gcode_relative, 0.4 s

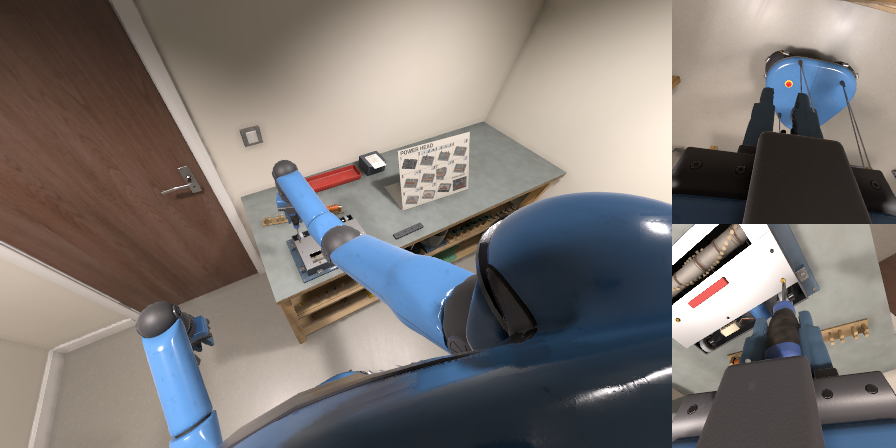R 685 -160 1053, 0 0 -100, 38 93 0, 30. L 412 230 1003, 0 0 -100, 0 -100 0, 22. Base. Head -27 52. Camera 99 -34 1762, 55 -28 -79, -45 -89 0

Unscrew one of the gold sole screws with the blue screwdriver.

T1 G91 G1 X0.3 Y0.5 Z0.9 A0.2 B-0.1 C-49.7 S0.1
